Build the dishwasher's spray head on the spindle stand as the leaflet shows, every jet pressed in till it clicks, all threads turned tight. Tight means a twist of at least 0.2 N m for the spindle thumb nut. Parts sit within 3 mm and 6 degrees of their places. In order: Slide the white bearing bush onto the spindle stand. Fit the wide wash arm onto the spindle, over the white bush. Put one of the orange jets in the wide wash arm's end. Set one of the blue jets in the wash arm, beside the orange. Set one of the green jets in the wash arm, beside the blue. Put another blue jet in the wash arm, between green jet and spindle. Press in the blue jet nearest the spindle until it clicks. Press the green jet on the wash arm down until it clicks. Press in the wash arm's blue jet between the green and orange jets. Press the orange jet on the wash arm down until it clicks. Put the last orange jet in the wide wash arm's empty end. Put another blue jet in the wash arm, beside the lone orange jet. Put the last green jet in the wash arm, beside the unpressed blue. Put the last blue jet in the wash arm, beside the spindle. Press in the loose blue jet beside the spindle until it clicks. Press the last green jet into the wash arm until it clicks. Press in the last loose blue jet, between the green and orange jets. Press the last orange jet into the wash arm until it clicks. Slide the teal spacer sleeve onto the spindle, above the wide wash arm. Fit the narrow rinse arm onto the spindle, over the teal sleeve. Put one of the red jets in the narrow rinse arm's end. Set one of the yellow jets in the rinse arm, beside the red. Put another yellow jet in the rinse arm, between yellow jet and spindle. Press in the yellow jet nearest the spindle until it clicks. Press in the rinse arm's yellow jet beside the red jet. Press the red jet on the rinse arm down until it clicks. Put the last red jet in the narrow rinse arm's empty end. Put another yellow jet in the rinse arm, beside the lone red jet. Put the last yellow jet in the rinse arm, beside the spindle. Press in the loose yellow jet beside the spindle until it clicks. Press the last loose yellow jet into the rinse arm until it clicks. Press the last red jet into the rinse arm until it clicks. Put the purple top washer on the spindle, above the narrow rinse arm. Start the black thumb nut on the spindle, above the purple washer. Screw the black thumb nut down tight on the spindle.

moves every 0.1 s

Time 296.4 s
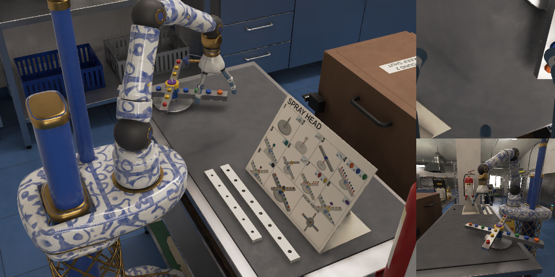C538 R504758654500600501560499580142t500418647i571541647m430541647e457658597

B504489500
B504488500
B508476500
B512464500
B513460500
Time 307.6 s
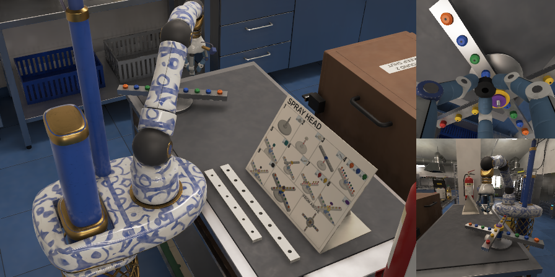C538 R484756686497600503409499459020t500482646i515509646m484509647e476679604

R463502514501486500500
R466504513500487500500t500510495i487494494
R468504512500488500500
R472505510501490500500
R483503506501494500500
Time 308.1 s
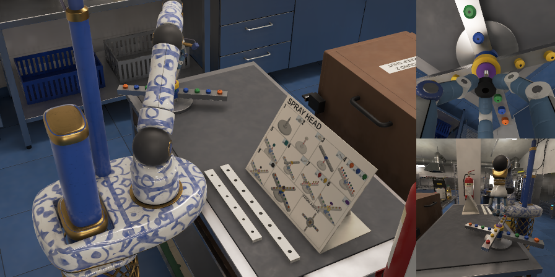C538 R466758693497600503421499439020t500482646i515509647m484509647e469685610

R493501502
hold
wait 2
Rm515492492
R501499500
hold
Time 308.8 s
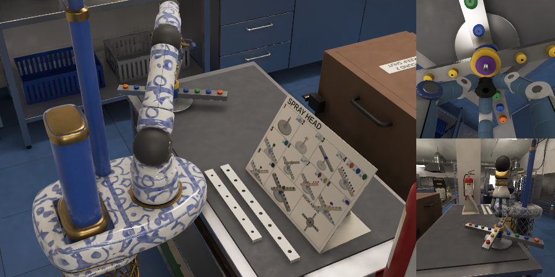C538 R464758694497600504422500437020t500482646i515509647m484509647e468685611

R501500499
hold
hold
R500499500
R501504500499500500500
R502514501498500501500
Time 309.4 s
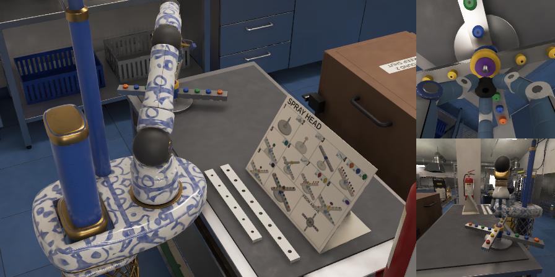C538 R464759694497600503422499437020t500482646i515509647m484509647e468686611

R502519501497500501500
R502516500498500501500
R501511500
R501508500
R500507500
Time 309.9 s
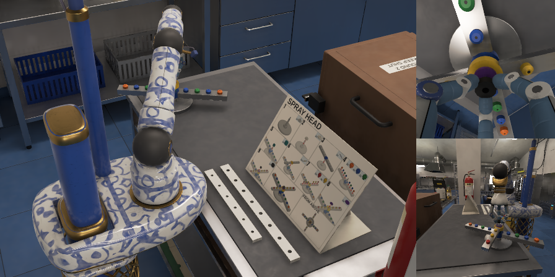C538 R465767694495600500422496437020t500482646i516509647m484509646e469690613

R500506500
R500506500
hold
hold
R500501499
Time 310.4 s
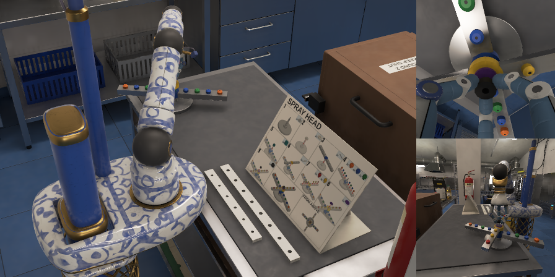C538 R465767694495600501422497437020t500482646i516509647m484509646e469690613

R499497499
R500492500
R500486500
R500482500
R500482499
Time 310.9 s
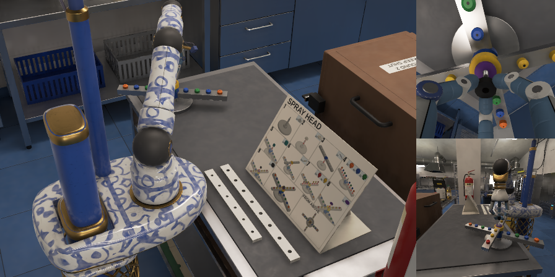C538 R465761694495600501422497437020t500482646i516509647m484509646e469689613

R500489499
R500496500
hold
hold
R500508499499500499500
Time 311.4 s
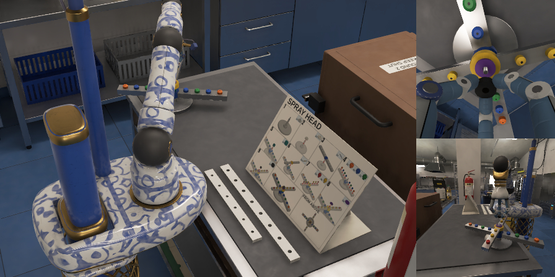C538 R465759694495600500422497437020t500482646i516509647m484509646e469688612

R499516500
R499517501499500498500
R500513500
R500507499
hold
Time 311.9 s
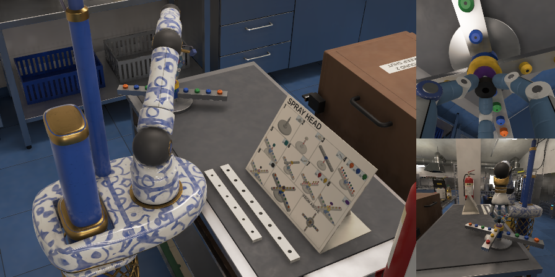C538 R465766694498600499422497437020t500482646i516509647m484509646e468691614

hold
R500501500
R500503501
R500504500
R499504500
R500505500
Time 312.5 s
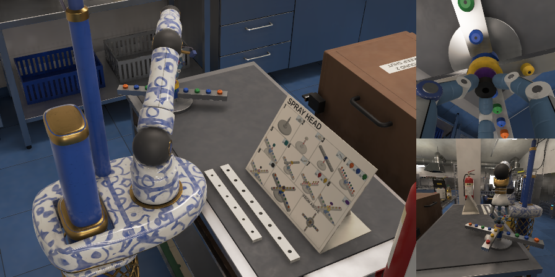C538 R465767694498600499422497437020t500482646i516509647m484510646e468691614

R500505500
Rt499509496i486494493m515492493
hold
hold
R500500500500511500500
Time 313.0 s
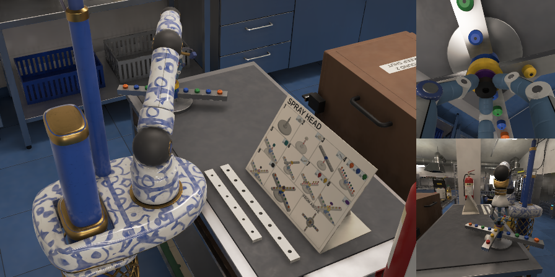C538 R465769694497600499421497439020t500482646i516509647m484510646e468692614

R500500500500523500500
R500500500500536500500e492496499
R500500499500545500500
R500500499500549500500
R500500499500550500500
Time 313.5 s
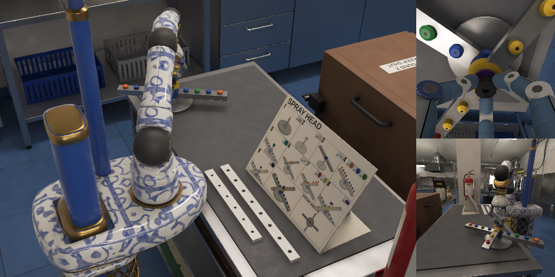C538 R465769694497600501401497510020t500482646i516509647m485510646e465689613

R500500499500551500500
R500500499500551500500
R500500499500551500500
R500500499500550500500
R500500499500551500500t499509496i485495492m514491492
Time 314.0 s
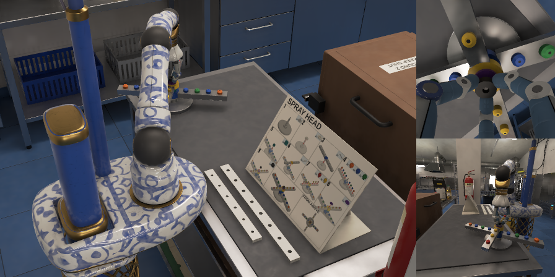C538 R464769694499600502450498587020t500482646i516509647m485510646e460688613

R500500499501551501500e487500500
R500500500501551501500
R500500500500551500500
R500500500500551500500
R499500499500552500500
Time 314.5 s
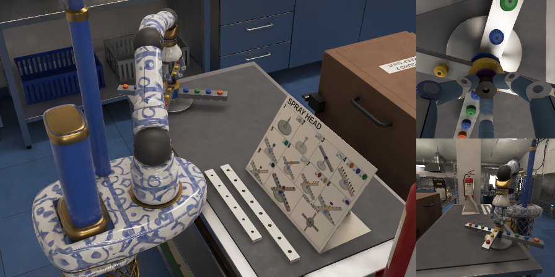C538 R464769694502600502542497591020t500483646i516509646m485510646e454689613

R499500499500551500500
R500500500500550500500
R500500500500550501500
R500500500501551501500
R500500500500551500500
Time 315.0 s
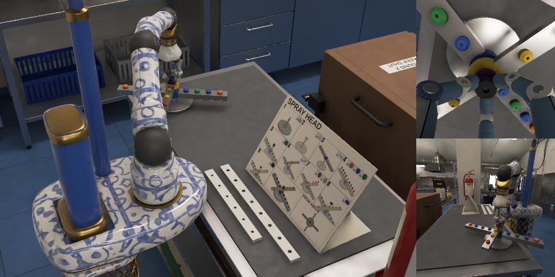C538 R464769694502600500598498519020t500483646i516509646m485510646e451692614

R500500500500551500500
R500500499500551500500i484495493m513490493e492507503
R500500499500550500500
R499500499500540500500m514490492
R500500499500529500500
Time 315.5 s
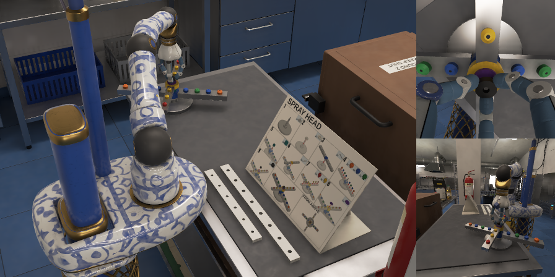C538 R465769694502600498579497439021t500482646i516509647m485510646e448696616

R500500499500516500500
hold
R499500499i483495492m513490493
hold
Rt500507497i487496494m510493495
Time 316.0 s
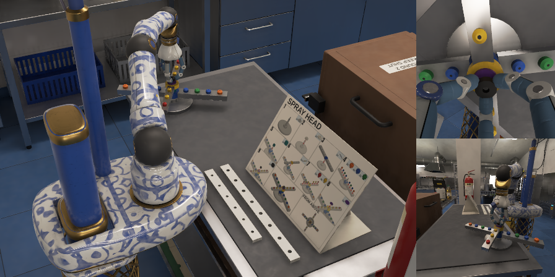C538 R465769694502600498573497432022t500482646i517510647m484510646e448696616

Rt500502499i496499498m504498498
Rt500499500i501500500m500501500
Rt500499500i501501500m499501500
Rt500498500i501501500m498501500
Rt500498500i501501500m498501500
Rt500498500m498501500
hold
R500500500500498500500m499500500
R500500500500490500500
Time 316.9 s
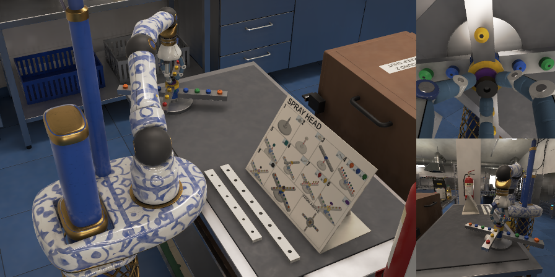C538 R464769694502600497575497434028t500478646i520511647m482512646e448696616

R500500500500479500500
R501499500500465500500
R501499499500455500500i501501500
R501499499500451500500t500499500m499500500
R500500499500450500500
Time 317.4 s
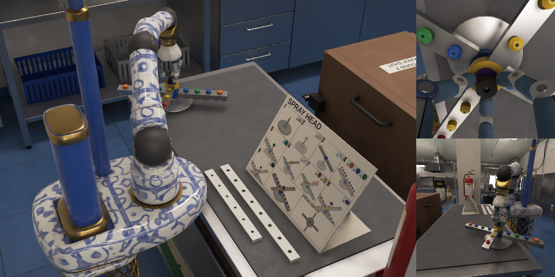C538 R464769694503600499600497503029t500478646i520512647m481512646e449693615

R500499500500450500500m499500500
R501499500500450500500m499500500e503494497
R500500500500450500500
R500500500500450500500
R501500500500450500500t500499500
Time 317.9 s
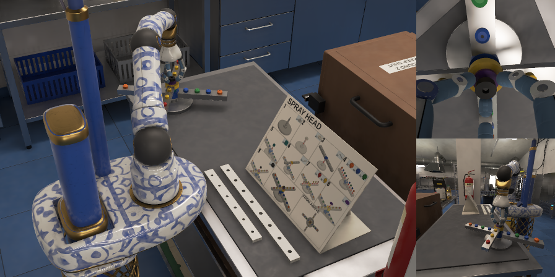C538 R464769694502600502557497582030t500477646i520512647m480512646e452690614

R501499499500449500500
R500499500500450500500
R500499500500450500500
R500500500500450500500
R500500499500449500500
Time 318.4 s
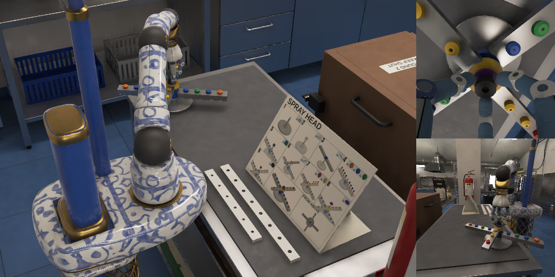C538 R464769694499600503467497594031t500476646i520512647m480512646e458688613

R500500499500450499500
R501500500500450499500
R500500500499451500500
R500500500499450500500e507505502
R500500500500449500500
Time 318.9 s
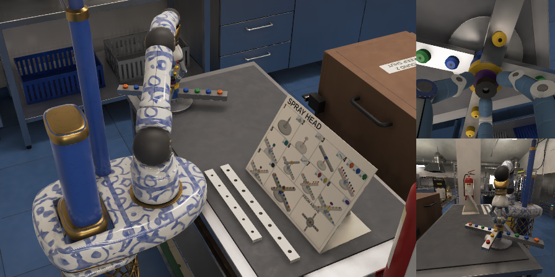C538 R465769694498600501404497528031t500476646i520512647m480512646e463689613

R500499500500451500500
R501499500500461500500
R500500500500471500500
R500500500500485500500
hold
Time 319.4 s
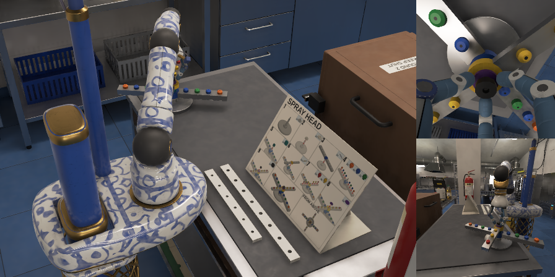C538 R465769694497600500403497475031t500476646i520512647m480512646e466690614

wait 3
Rt500502500i497498499m502499500
Rt500504500i495497499m504498500
hold
Rt500504500i496497500m504498500
Rt500504500i501500500m500500501
Rt500503498i495497497m506497497
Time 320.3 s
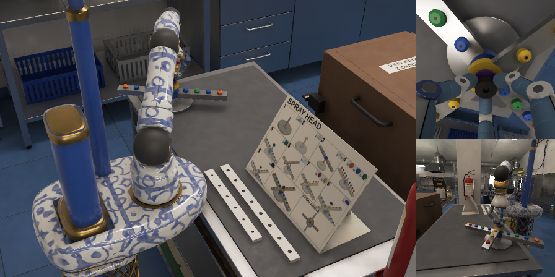C538 R465769694497600500403497475024t500481647i517510647m482510647e466690614

Rt500508496i488493493m512493493
Rt500511494i483490491m517490490
R500499499500502500500i484491492
R500499500500511500500i485492492m515492492
R500499500500523500500
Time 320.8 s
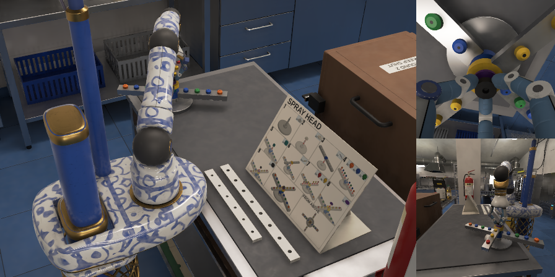C538 R464769694497600500401497486020t500481646i516508646m484509646e466690614

R500499500500537500500
R500499500501548500500
R500499499501552500500
R500499499500554500500i484494492m514491492
R500499500500554501500e486499500
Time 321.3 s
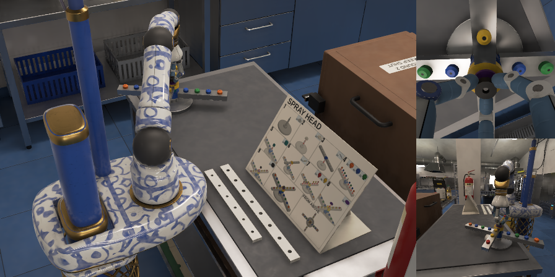C538 R465769694498600502428497569020t500481645i516508646m485510646e462688613

R500499500500554501500
R499499500500554500500
R500499500500554500500
R500499500500554500500
R500499500500553500500t500511495i483495492m514490492
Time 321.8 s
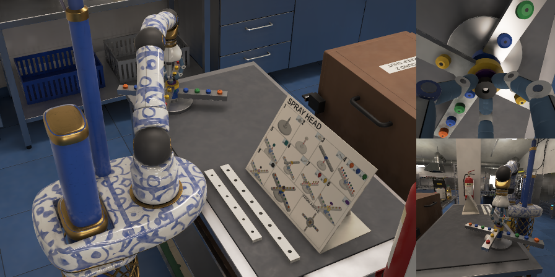C538 R464769694501600502520498598020t500481645i516508646m484509646e456689613

R500499500500554500500
R500499500501555500500
R500499500501555500500
R500499499500553500500
R500499499500553500500
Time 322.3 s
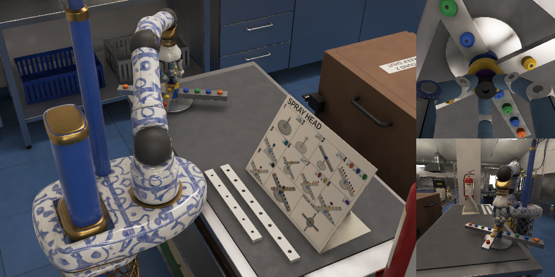C538 R464769694503600500594498535020t500481645i515509646m484508646e451691614

R500499499500554500500
R500499499500554500500e492509503
R500499499500554500500
R500499499500553500500
R500499499500552500500
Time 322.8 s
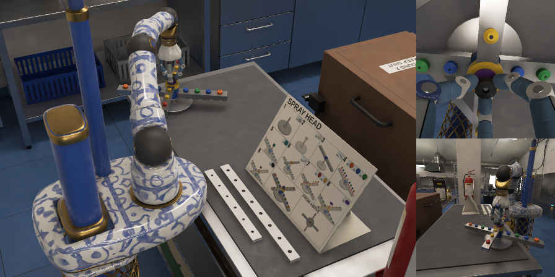C538 R465769694502600498580497440020t500481645i515509646m484508646e448696616

R500499499500543500500m515492492
R500499499500531500500
R500499499500517500500
hold
hold
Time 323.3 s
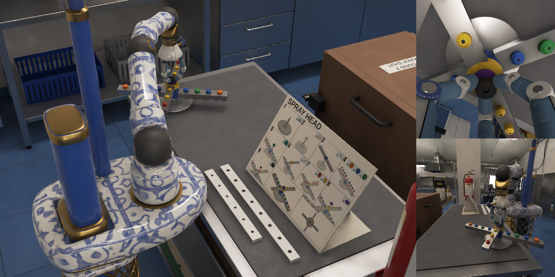C538 R465769694501600497551497414021t500481646i516509646m484509646e447697616

Rt500508496i488494494m512494494
Rt500503499i496498498m504498498
Rt500499500i500501500m499500500
Rt500499500i501501500m499501500
Rt500499500i501501500m498501500
Rt500499500
R500500500500498500500
R500500500500489500500
R500500500500477500500
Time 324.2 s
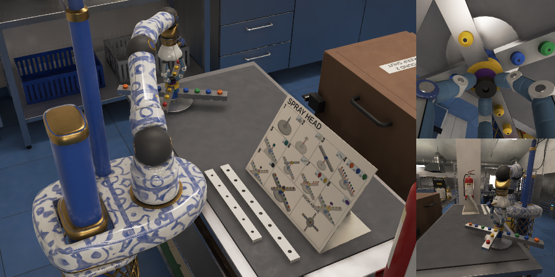C538 R465769694501600497557497418026t500478646i518510646m481510646e447697616

R500499499500463500500t500501500
R500499499500452500500
R500499500500448500500e501494497
R500499500500446500500
R500500499500446500500
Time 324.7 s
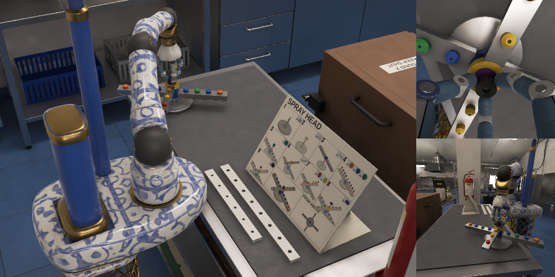C538 R464769694503600499599497489026t500479646i518511646m481510646e449694615

R501500500500446500500i501500500
R500499500500447500500
R500499500500447500500
R500499499500446500500
R501500500500447500500m500501500
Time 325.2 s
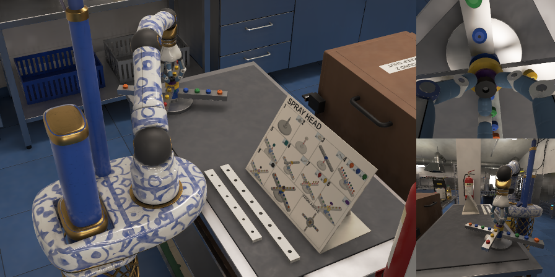C538 R465769694502600502562497578027t500479646i519511646m481510646e453690613

R500500500500447500500i500501500e506497499
R500499500500447499500t500499500m499501500
R500499499500446499500t500499500i501501500
R501500499500446500500
R501500500499447500500t500499500
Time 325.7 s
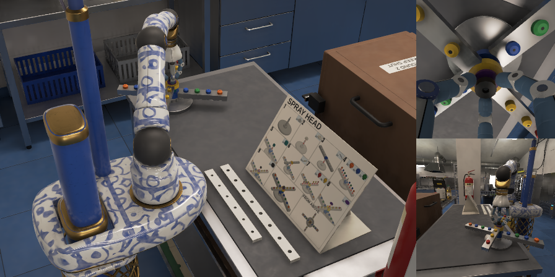C538 R464769694500600503468497595029t500478646i519512646m480511646e458688612

R500499500499446500500
R500500500500447500500t500499500
R501500500500447500500
R500500500500446500500m499501500
R500500500500448500500
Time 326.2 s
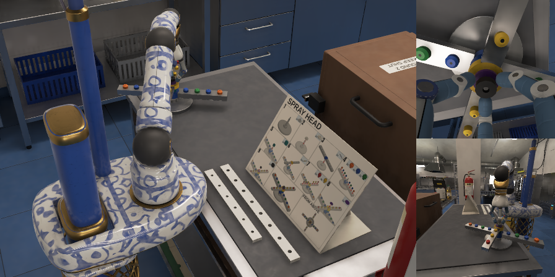C538 R464769694497600501403497524030t500477646i520512646m480511646e464689613

R500500500500458500500
R500499500500469499500
R500499500500484499500
hold
hold
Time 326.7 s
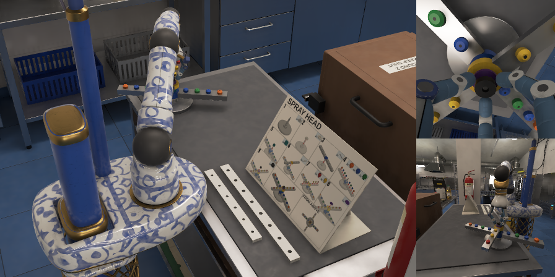C538 R464769694498600500403498477031t500477646i520512646m479512646e466690614

R500500500500500500500t500502500i498498500m502499500
Rt500504500i496497500m504498500
hold
Rt500504500i496498500m504498500
Rt500499500i500500499m504498500
Ri500500499m501499500
Rt500505498i493496497m505497497
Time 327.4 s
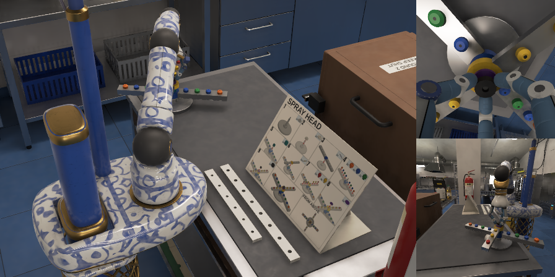C538 R464769694498600500403498476024t500479646i518510647m484510647e466690614

Rt500510496i487493494m510494494
R501500499500502500500t500509497i488493495m509495495
R500500500500511500500t500509497i488493495m510494495
R500500500500523501500m511494495
R500500500500537501500i488493494m510493495
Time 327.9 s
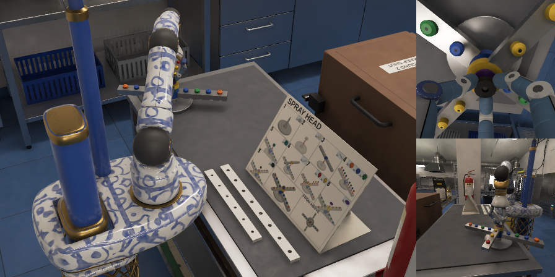C538 R464769694497600500400497501021t500482646i516509647m485510646e466690614

R500500499500548500500t500509496i487493494m511493495e488495498
R500500499500553500500t500510495i485492492m512491493
R500500500501554500500t500511494i484491491m514490492
R500500500501554500500t500512494i484491491m515490491
R500500500500554500500
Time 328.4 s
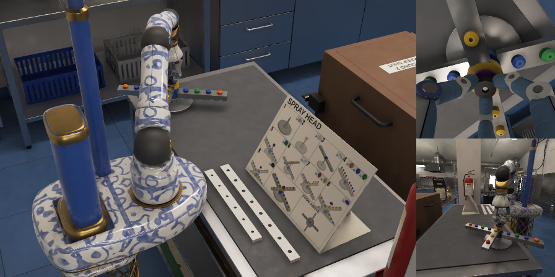C538 R464769694499600503445497584020t500482646i516509646m485509646e460688613

R500500500500553501500
R500500499500554501500
R500499499500554500500
R500499499500554500500
R500500499500554500500e487505501
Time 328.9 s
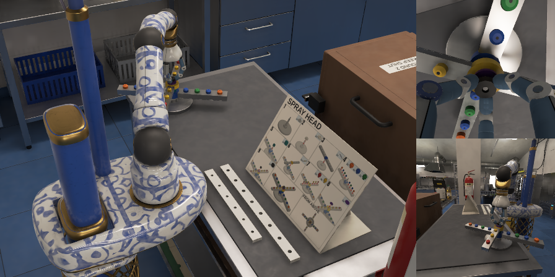C538 R465769694501600502542498591020t500482646i516510646m485510646e455689613

R500500500500554500500
R499499500500554500500
R499499499500553500500
R500500499501553500500
R500500500500554500500
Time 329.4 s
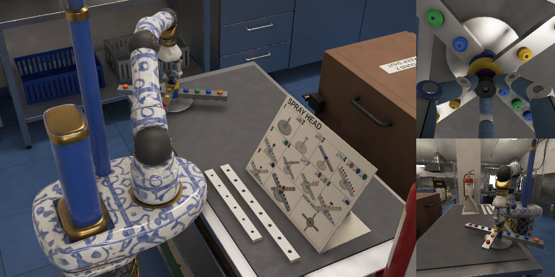C538 R465769694503600500599497513020t500482646i516510646m485510646e450692614

R500499500500554500500i483490490m513490492
R499500500500553500500
R499500499500554500500
R499499499500553500500
R499499500500543500500e494506502
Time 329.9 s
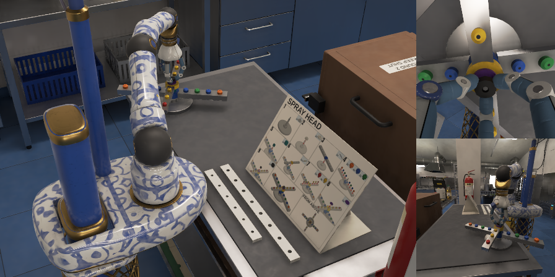C538 R465769694501600497567497425020t500482646i516509646m485510646e448696616

R499500500500531500500
R499500500500516500500
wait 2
Rt500509496i487493493m510492495
Rt500503499i495497498m503497499
Rt500499500i501500500m499500500
R499500499500500500500t500499500i501500500m499500500
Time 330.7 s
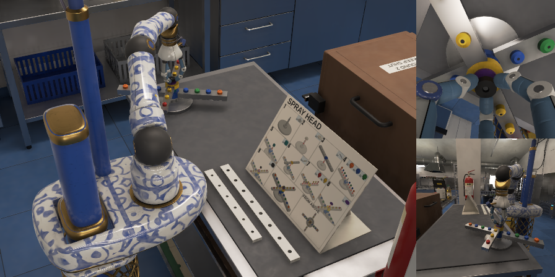C538 R465769694501600497550497413022t500481646i517510647m485510646e447697616

Rt500498500i501501500m498501500
R500500500t500498500
Ri500501499
hold
R500499500500498500500
R500499500500489500500
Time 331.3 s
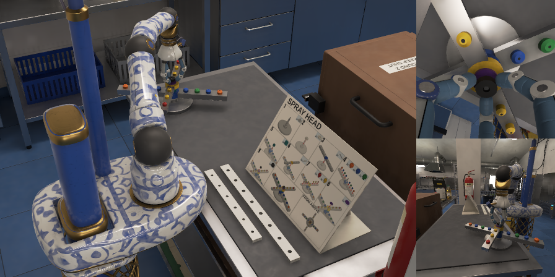C538 R464769694501600497551497414027t500478646i519512646m483511646e447697616

R500500500500477500500
R500500499500463500500
R500499499500452500500
R501499499500447500500i501500500m498500500
R501500500500446500500t500499500
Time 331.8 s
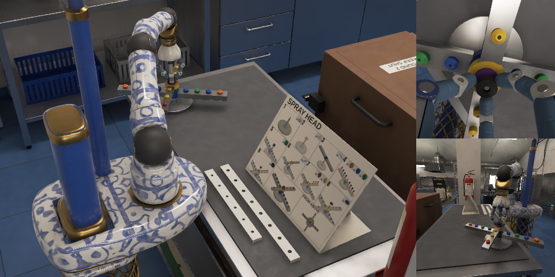C538 R464769694502600498595497468027t500478646i519512646m482511646e448694615

R500500500500447500500
R500500500500447500500t500499500m499501500
R500499499500446500500m499501500e504494497
R501499500500446500500
R500500500500446500500
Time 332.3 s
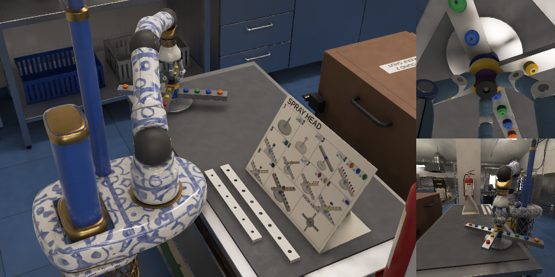C538 R464770694502600501578497563030t500477646i520512646m480512646e451691614

R500500500500447500500t500499500
R500500499500446500500
R500499500500446500500
R501499500500446500500
R501500500500447499500
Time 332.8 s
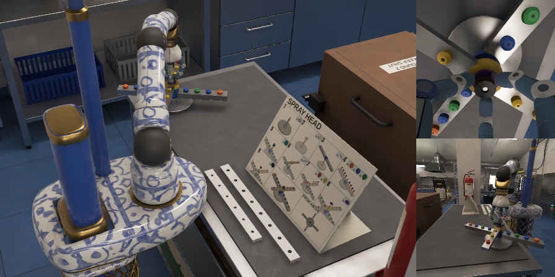C538 R464769694500600503489497599031t500476646i520512646m480512646e457688613

R500500499500447499500
R500500500500446500500
R501499500499446500500e508503502
R501500500499447499500
R499500500500446500500
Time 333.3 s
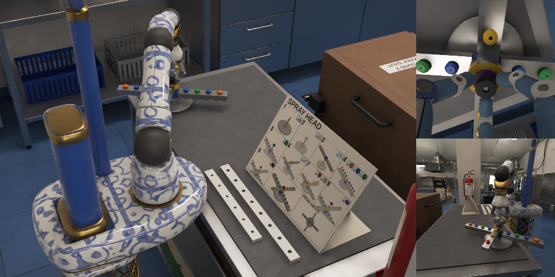C538 R464770694498600501410498544031t500476646i520512646m480512646e462689613

R501500500500448500500
R501499500500458500500
R500499500500469500500
R500500499500483500500
hold
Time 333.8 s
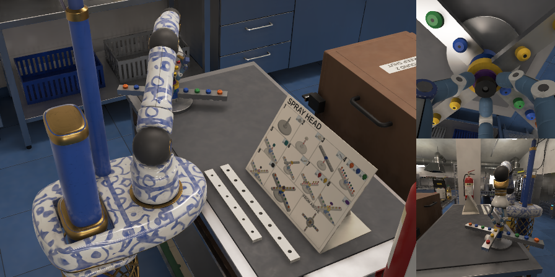C538 R464769694497600500402497478031t500476646i520512646m480512646e466690614

R500500500
hold
Rt500502500i499499500m502499500
Rt500504500i497498500m503498500
Rm503498500
